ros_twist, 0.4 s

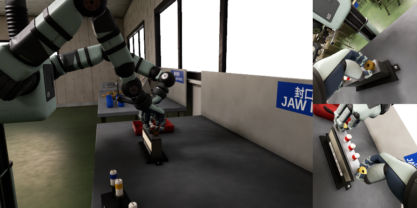R 492 -79 978, 2 2 -100, 89 45 2, 22, tips 18 24 104, 21 55 106, 6 61 107, -9 36 48. L 498 77 974, -1 0 -100, 95 32 -1, 17, tips 12 -24 104, 21 -58 106, 4 -49 104, -8 -36 47. Base. Camera 320 -897 1231, 21 96 -18, 97 -22 -3

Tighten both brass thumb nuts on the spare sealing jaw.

right_twist: {linear: {x: 0.001, y: -0.004, z: -0.001}, angular: {x: -0.02, y: 0.01, z: 1.21}}
right_gripper: {position: 0.038}
right_thumb: {thumb_x: -0.006, thumb_y: -0.032, thumb_z: 0.001}
right_index: {index_x: -0.001, index_y: 0.033, index_z: -0.002}
right_middle: {middle_x: 0.000, middle_y: 0.022, middle_z: -0.003}
right_ring: {ring_x: 0.000, ring_y: -0.002, ring_z: 0.010}
left_twist: {linear: {x: 0.000, y: -0.002, z: 0.000}, angular: {x: 0.00, y: 0.00, z: 0.00}}
left_gripper: {position: 0.003}
left_thumb: {thumb_x: 0.001, thumb_y: 0.022, thumb_z: 0.011}
left_index: {index_x: -0.001, index_y: -0.010, index_z: 0.005}
left_middle: {middle_x: 0.001, middle_y: -0.010, middle_z: 0.005}
left_ring: {ring_x: 0.000, ring_y: 0.000, ring_z: 0.000}
cmd_vel: {linear: {x: 0.000, y: 0.000}, angular: {z: -0.002}}
